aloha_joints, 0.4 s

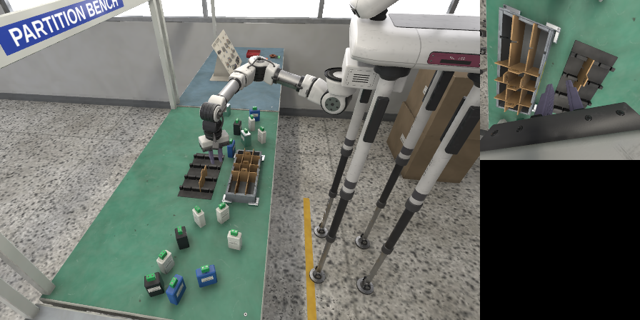R joints 15 102 -95 98 -78 84 -49, 674 294 146, -1 0 -100, 76 65 -1, 24. Torso joints 650. Base. Camera 320 1067 852, 24 -73 -64, -96 -29 -2
[0.255, 1.786, -1.661, 1.704, -1.362, 1.461, -0.855, 0.22, 0.650, 0.000, 0.000, 0.000]

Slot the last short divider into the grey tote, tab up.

[0.136, 1.764, -1.730, 1.447, -1.363, 1.442, -0.469, 0.22, 0.650, 0.000, 0.000, 0.000]
